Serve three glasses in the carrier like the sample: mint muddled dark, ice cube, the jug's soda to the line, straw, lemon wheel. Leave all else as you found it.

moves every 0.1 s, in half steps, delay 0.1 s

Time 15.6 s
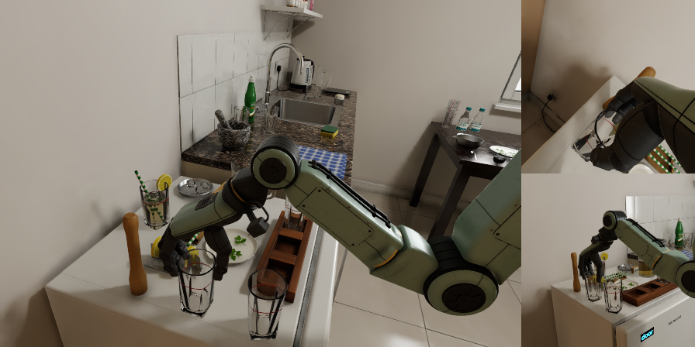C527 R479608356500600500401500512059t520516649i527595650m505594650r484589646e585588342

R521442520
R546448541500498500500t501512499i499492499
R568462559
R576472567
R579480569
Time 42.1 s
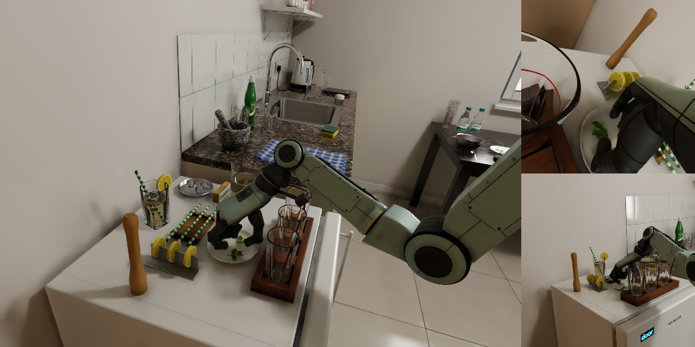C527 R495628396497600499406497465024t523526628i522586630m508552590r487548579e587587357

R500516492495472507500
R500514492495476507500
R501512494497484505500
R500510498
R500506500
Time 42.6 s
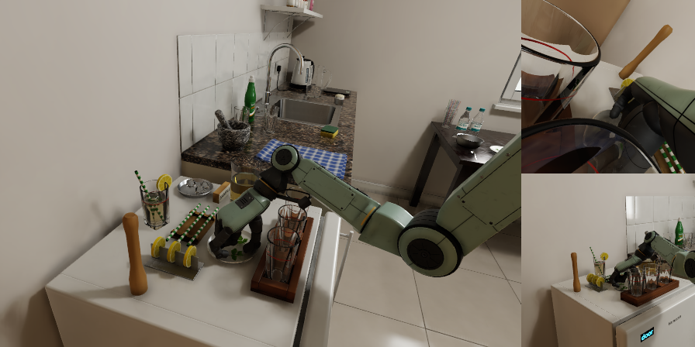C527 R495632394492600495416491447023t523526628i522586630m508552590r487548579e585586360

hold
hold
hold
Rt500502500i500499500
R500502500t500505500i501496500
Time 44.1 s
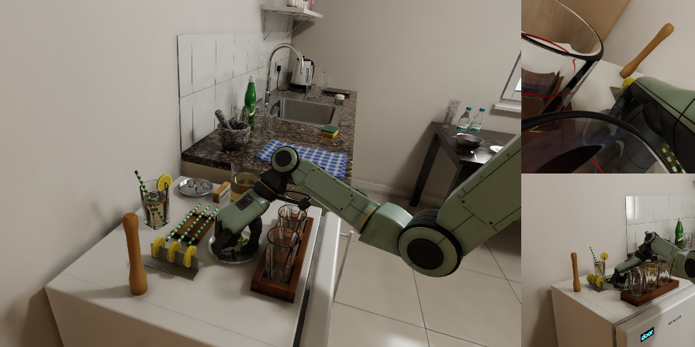C527 R495633394492600495416491447013t523533629i523578630m508552589r487548579e585585360

R500502500t500501500m500500497r500501497
Rm500500497
hold
Rr500500499
hold
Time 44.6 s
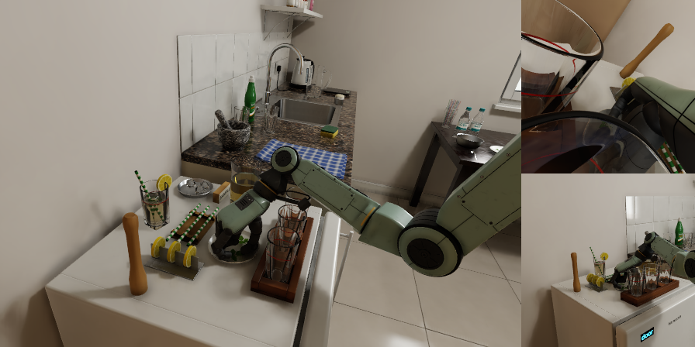C527 R495633394492600495416491447013t523533629i523578630m508552584r487549575e585585360

hold
R500502500500502500500
R500502500502516498500
R498502500501532496500
R498502500501538496500
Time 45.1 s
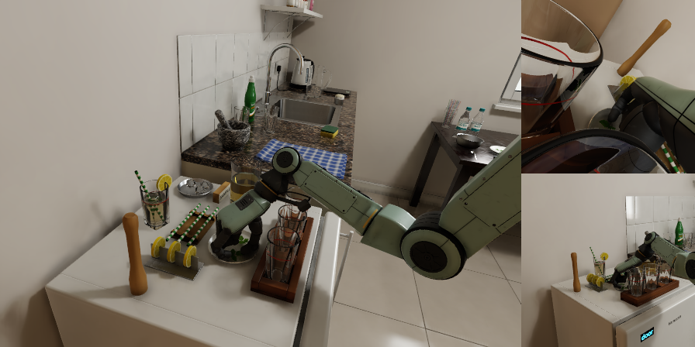C527 R494633394493600496411492454012t523533629i523577630m508552584r487549574e586586359

R498502500501540494500t500502499i500498500
R498502502501540494500
R498502502501540496500
R498502502501540496500
R498502502501540496500
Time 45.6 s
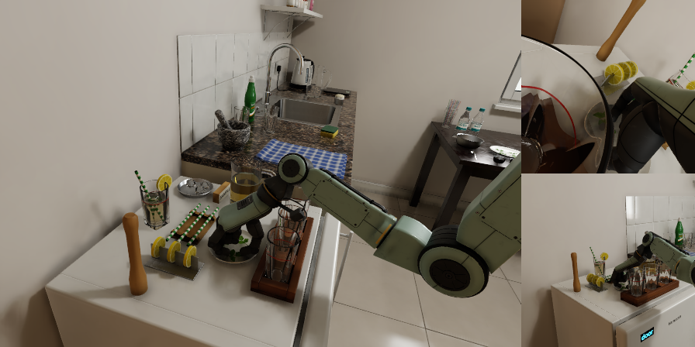C527 R494633395497600498401497490011t523534628i524576630m508552584r487549574e592588352

R498502500501540496500
R498502500501540496500
R498504502501540494500
R498504502501540494500
R498502502501538496500
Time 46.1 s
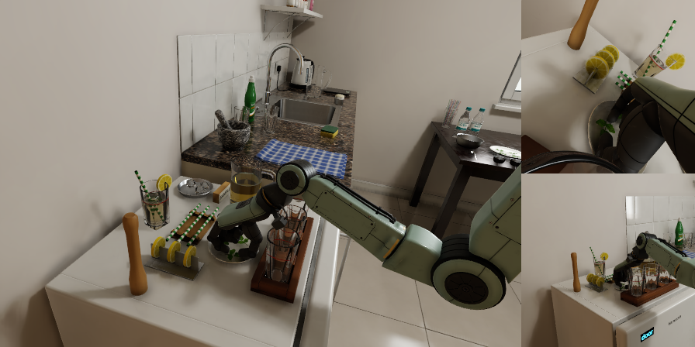C527 R494633395501600498404502528011t522534629i524576629m508552584r487549574e595590347

R498502502501532496500
R498504502501520496500
hold
hold
R500502500
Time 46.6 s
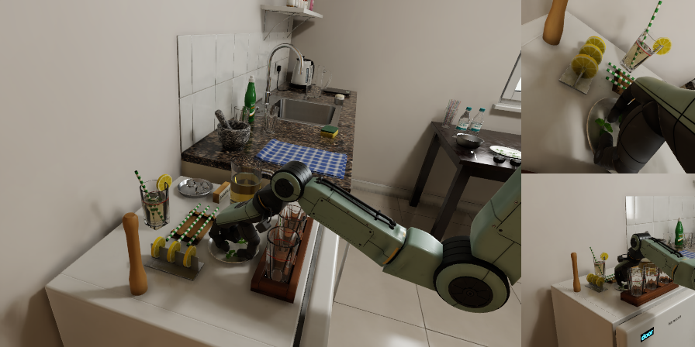C527 R494633396503600498412504547010t522534628i524575630m508552584r487549574e595590346

R500498500t500501500
R500490500t500499500i500501500
R500482500498498500500
R500476502492490502500t500496500i500504500m500500502r500500502
R501476506484478503500t500494500i499508500m500500504r500499503
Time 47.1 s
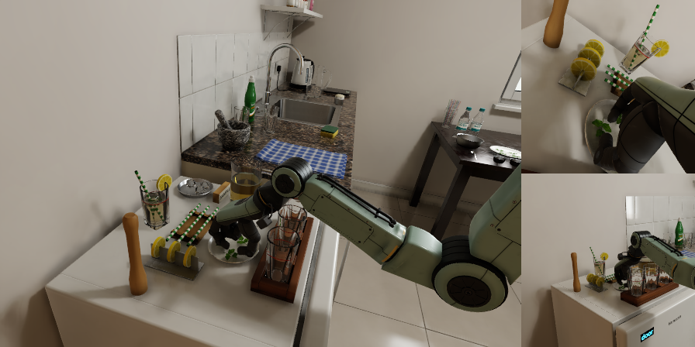C527 R494630396503600497411504545012t523534628i524576630m508552584r487549574e594590346

R500488508477470507500m500500504r500499504
R500502508473466508500i499505500m500500503
R500508510473464508500m500500502r500500502
R500508510473464508500
R500506508475468508500m500500501r500500501
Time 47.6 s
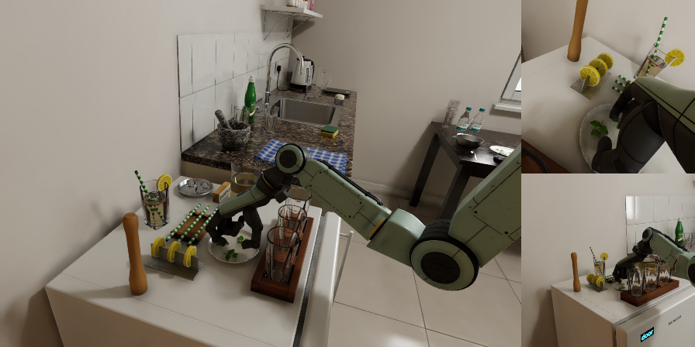C527 R494629397501597476401505515021t522528628i523584630m508552589r487548579e589587354

R499504506479474507500
R501502504488486503500
hold
R500500500500500500500
hold
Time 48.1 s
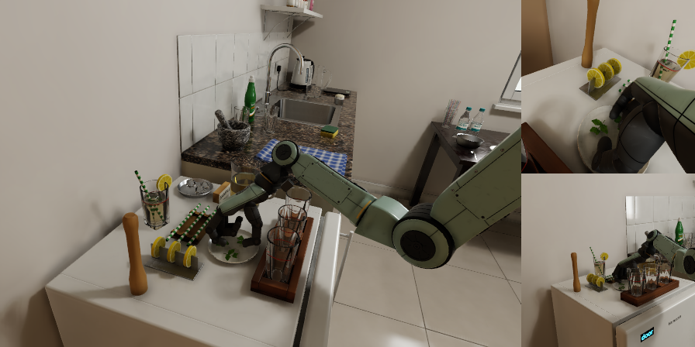C527 R494629398502593464400502499021t522528628i523584630m508552589r487548579e584584363

R500500500500498500500
R497500497499486504500
R494500493498472509500
R492498493496466509500
R490498494496464509500
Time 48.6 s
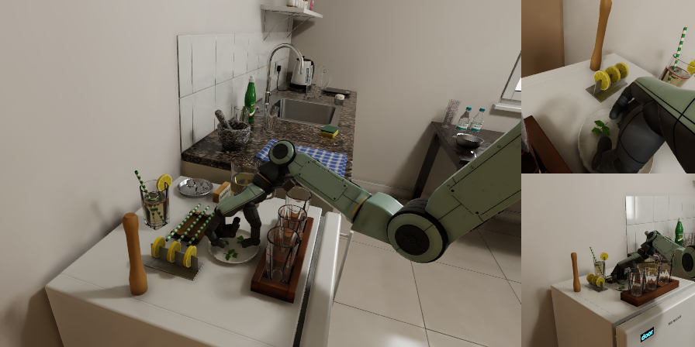C527 R493629396503593464401498484021t522528628i523584630m508552589r487548579e582583365

R492498493496464511500
R494498493496464511500
R494498493498468509500
R494498493497474507500
R497500497499486504500
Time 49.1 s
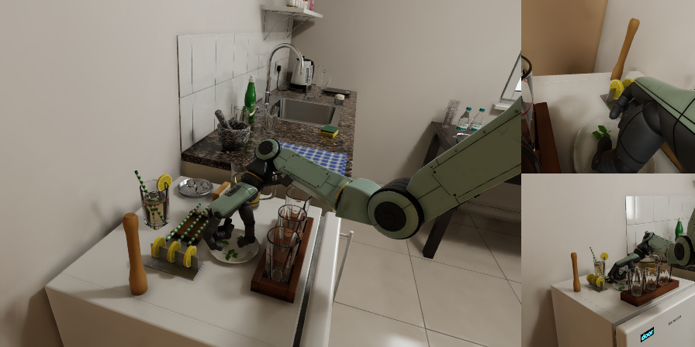C527 R491629395507593463412488454021t522528628i523584630m508552589r487548579e573577373

hold
hold
R507508492500502500500
R510518488500504500500
R508518490500504500500
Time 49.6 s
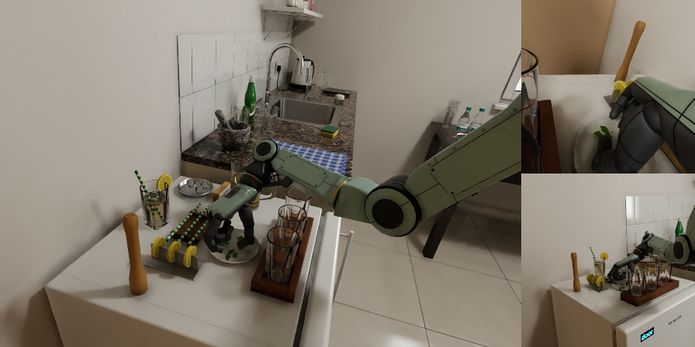C527 R492630393507592462414487451021t522528628i523584630m508552589r487548579e572576374

R503512495
hold
hold
hold
R500502500t500503500i500497500
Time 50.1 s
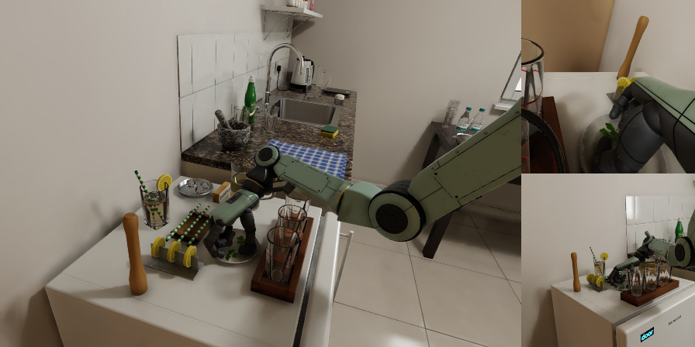C527 R493632392506592462413486452021t522528628i523584630m508552589r487548579e574578373

Rt500505500i501496500
R500502500
Ri501496500
Ri500496501
Rt499501501
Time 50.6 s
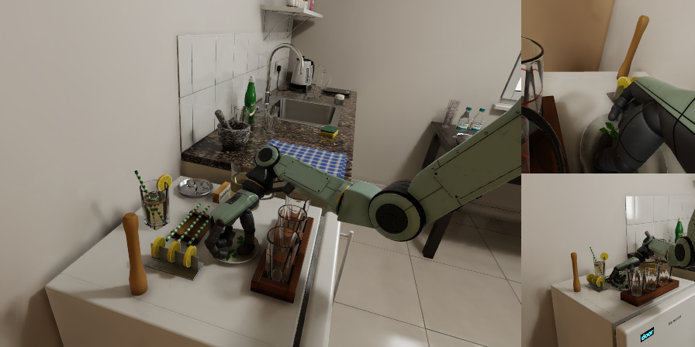C527 R493633392506592463413487452014t523533628i524579630m508552589r487548579e574578373

Rt500502500
R500500500t500499500i500499500
R500494500t500502499i501497499m500500498r500500498
R500484500t500503499i501496499m500500496r500500496
R500474502500502500500
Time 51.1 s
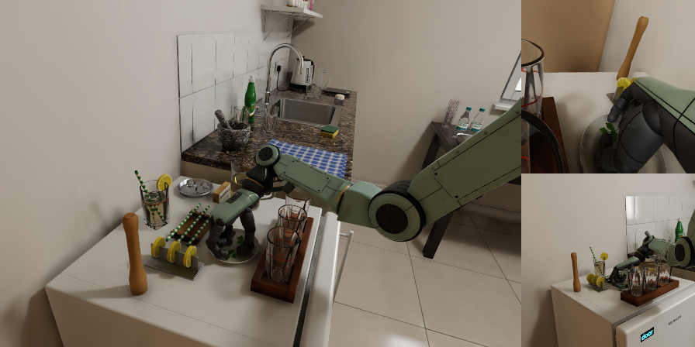C527 R493632392506592463413487452010t523534628i524575630m508552588r487548578e574578373

R506468507502506500500t499501501i499502501m500500502r500500502
R518456525505516497500
R529444541509526496500
R536434552513532495500
R541430555513536495500
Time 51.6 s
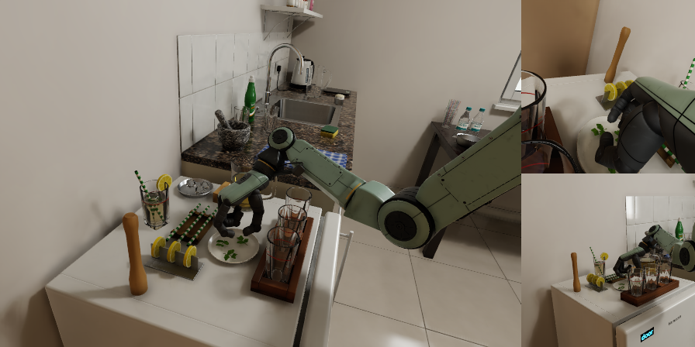C527 R497620399503594467407491465009t522536629i523576631m508552589r487548579e578580371

R541432555513538495500
R543436554515538493500
R548442551515538493500
R553450546515538495500
R558462539517540494500
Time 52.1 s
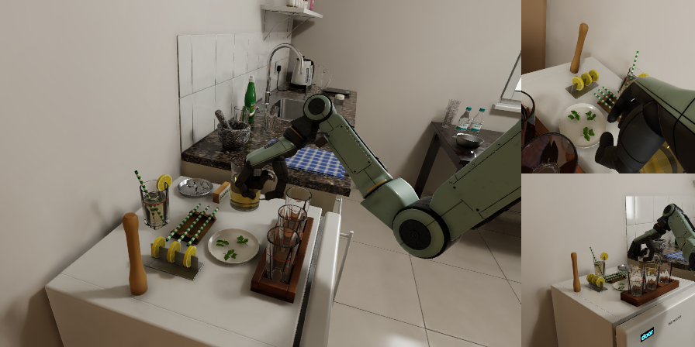C527 R509602415498598481400498501009t522536629i523577631m508552589r487548580e586583368

R563472533517540492500
R568490522515538493500
R572508513515538493500
R568522503513534493500
R554528496511524495500
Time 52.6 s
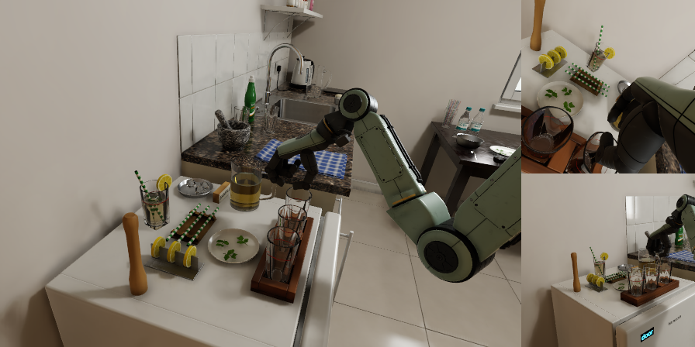C527 R527598422498600496407500537009t522536629i523577631m508552589r487548580e596588359

R532520497507512496500
hold
hold
hold
hold
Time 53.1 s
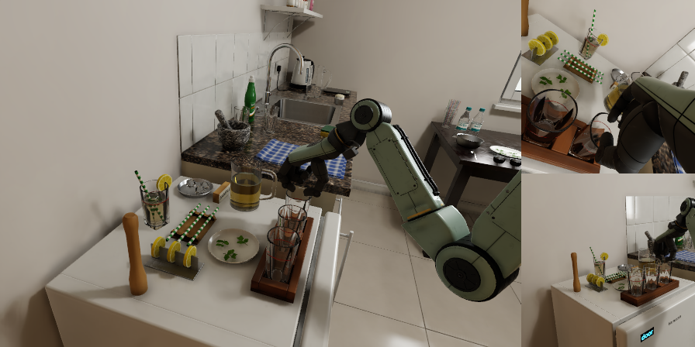C527 R533602422500600500411500545009t522536629i523577631m508552589r487548580e601590351

hold
R476492483492484502500t501497500i500503500
R450484470487468505500t500493501i499507499
R437482467485460505500t500492500i499508499
R435484463483456506500
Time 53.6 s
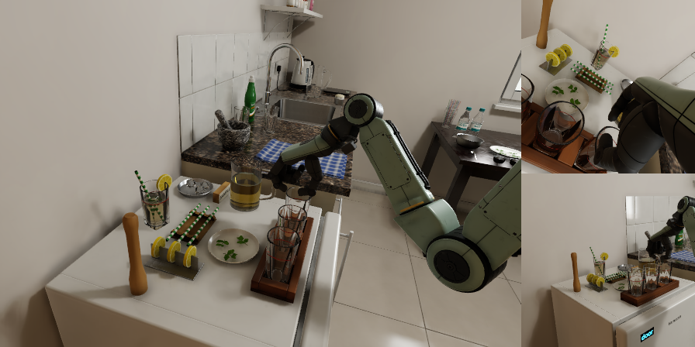C527 R526599417498600494405500530016t522532629i523581630m508552589r487548580e599589355

R434494459481454506500i500502500
R434510459481456506500
R434530459481456506500
R434548461481456508500
R437564463483460508500
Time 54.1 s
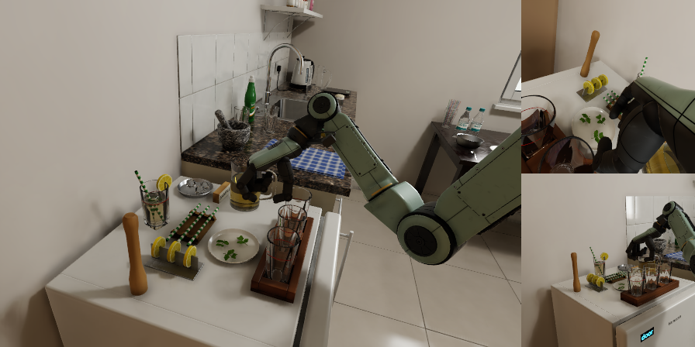C527 R508602405500597477401497488021t522528629i523584630m508552589r487548580e588584366

R443572465485464505500
R450574470487468505500
R458574474489472506500
R464570477491476506500
R471560482493482504500
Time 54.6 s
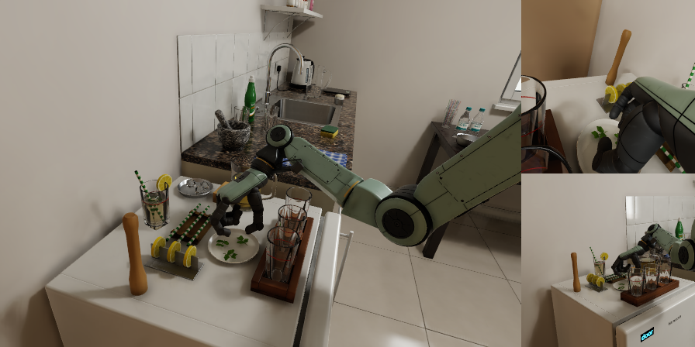C527 R495622396505593465410489459021t522528629i523584630m508552589r487548580e577579371

R481542488495488503500
R491518496
hold
hold
hold
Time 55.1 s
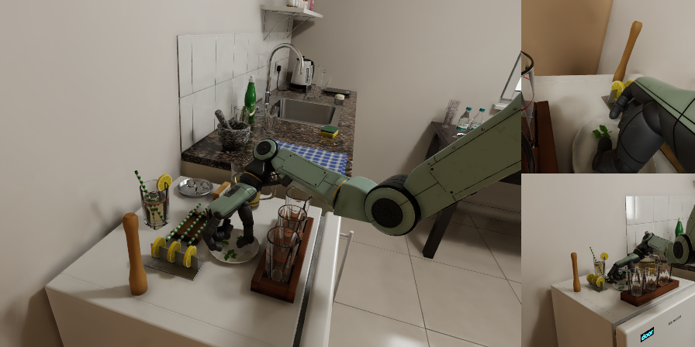C527 R491629394506592462413486452021t522528629i523584630m508552589r487548580e572576375

R502508491500506500500
R504518483500510500500
R505518485500508500500
R503512495
hold
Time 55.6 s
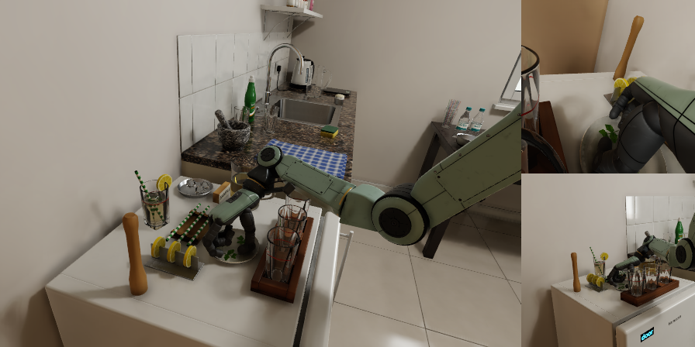C527 R492632392504592462411486457021t522528629i523584630m508552589r487548580e575579371

hold
hold
hold
R500502498t500502500i500499501
R500504498t500505500i500495501
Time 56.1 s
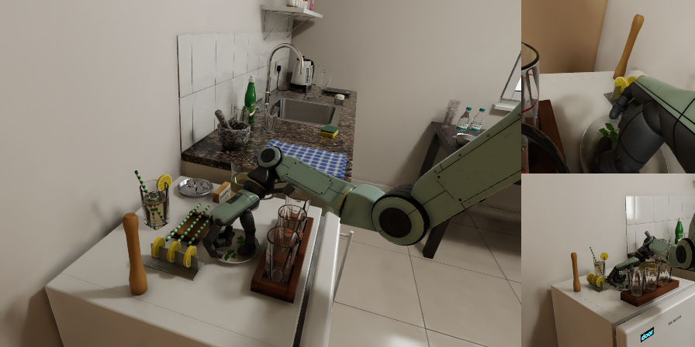C527 R492632392505592462411487457021t522528629i523584630m508552589r487548580e575579371

R500504500i500495500
Ri501495500
Ri501496500
Rt499501500
Rt500498500i500499499
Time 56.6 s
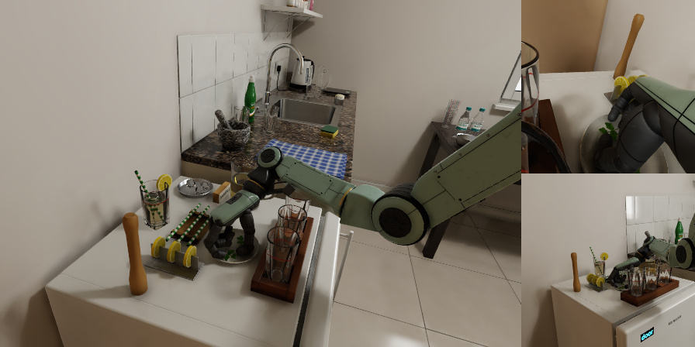C527 R492633392505592462411487457014t523533629i524579631m508552589r487548580e575579371

R500494498t500501499i500497498m500500497r500500497
R500486500m500500496r500500496
R500476502502502500500i500497499
R506468507502504500500m500500496r500500496
R517456523506514499500r500501497
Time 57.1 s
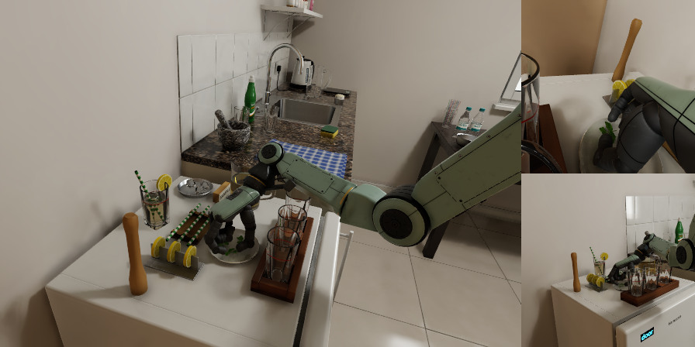C527 R492629392504593463410487458013t523533628i523578630m508552585r487548576e576579371

R529444541509524496500m500500497
R535436550511530495500
R538432553513532495500
R541434555513534495500
R543434554515536493500i501497499m500501499r500501499
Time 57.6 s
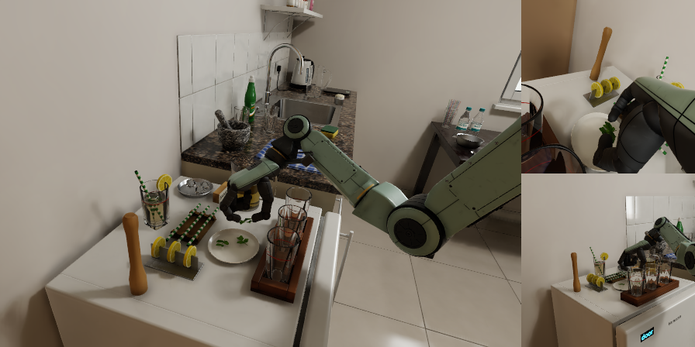C527 R501612405499596472402493481013t523533628i523578630m508552582r487549573e583582368

R550440550515536493500t500502499i501496499m500501498r500501498
R553448548515538493500t500503499i501497499m500501498r500501498
R558460542517538492500i500498500m500500498r500501498
R565472535517538492500t499502501i499503501m500499509r500498508
R573490525517538492500m500500507r500499507
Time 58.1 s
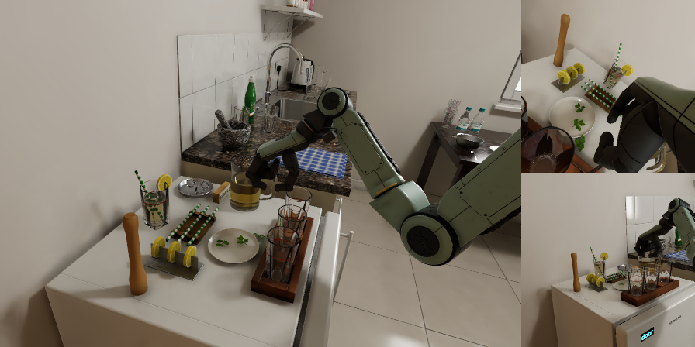C527 R515598419497599487401499517009t523536627i524573629m508553580r487551571e590585366

R577508514515538493500m500500507r500499507
R568522503513532493500m500500503r500500503
R555526498511522495500m500500502r500499502
R530518497507512496500
R510508498m500500501
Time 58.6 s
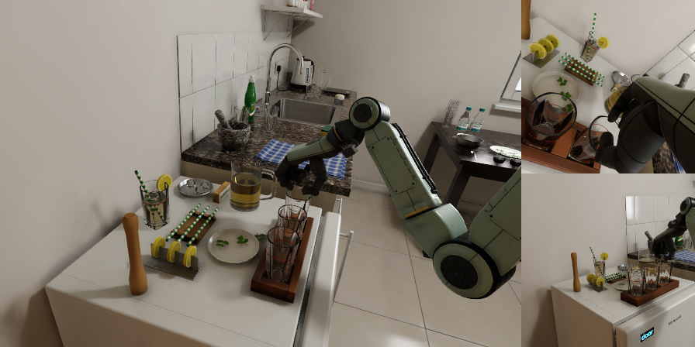C527 R533601422499600500410499544009t522536629i523577630m508552589r487548580e601590352

R500502500500500498500
R498502500
R495500497498496500500t500497500i499502500
R476492485494484501500t500494501i499505500
R453484471489470505500t500492500i499507500
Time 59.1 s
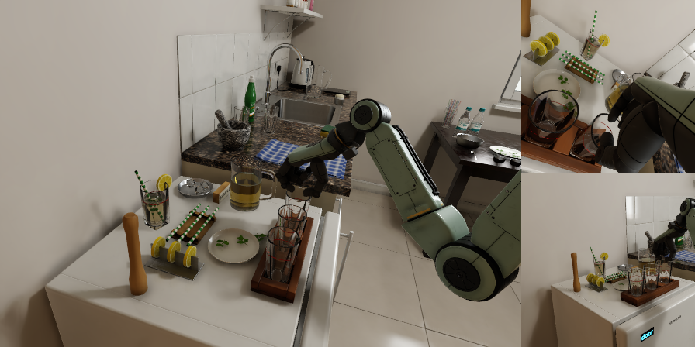C527 R532602421499600499410500543011t522535629i523578630m508552590r487548580e601590351

R437482465483462506500
R432484462481458506500
R431496458481456506500
R431510458481458508500
R432532460481458508500
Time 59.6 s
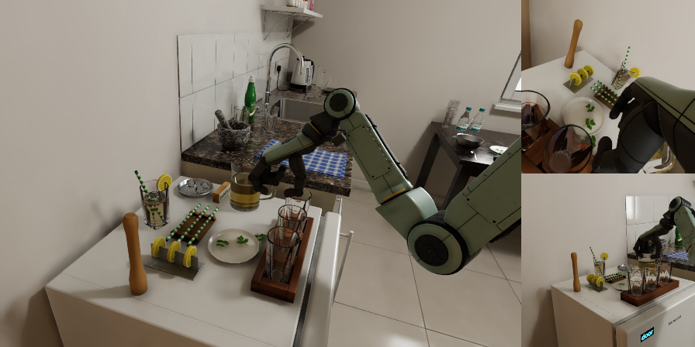C527 R515599410498599483400499506021t522528628i522584630m508552590r487548580e592586362

R432552460483458508500
R437566463483462508500
R443574465485466507500
R450578470487470507500
R457576473489474505500
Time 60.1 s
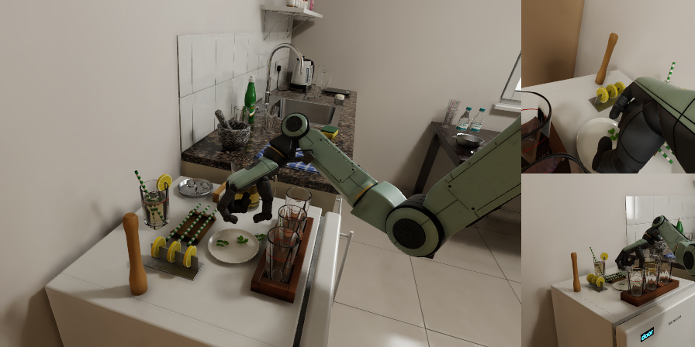C527 R498615399502595468405492471021t522528629i522584630m508552590r487548580e582582368

R465568479491478504500
R472558484493484506500
R483536489497490503500
R495514495
hold
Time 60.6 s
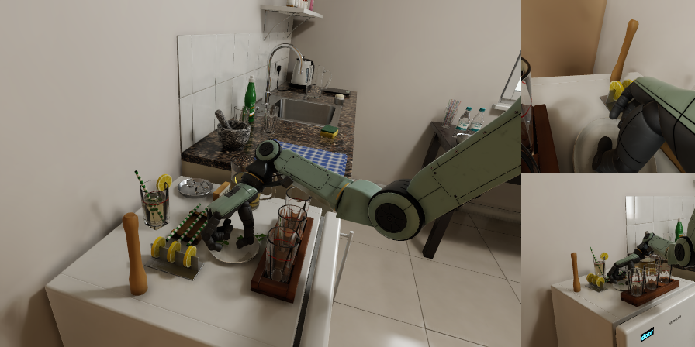C527 R491629394505592462411487456021t522528629i522584630m508552590r487548580e574577373

hold
R490498519i500501500
R479498537
R478500540
R483500532
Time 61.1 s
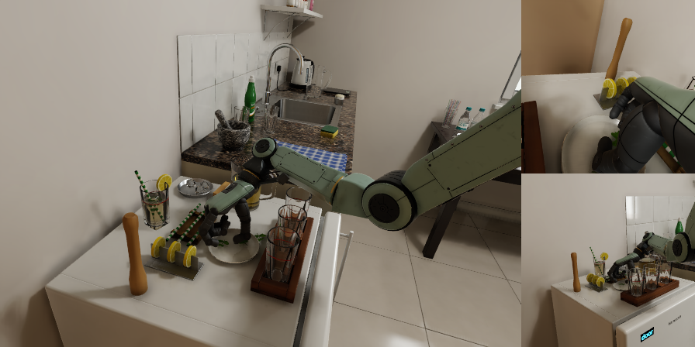C527 R488629399505592462411487457022t522528629i522585630m508552590r487548580e571575376

R490498519
hold
hold
hold
R500486500
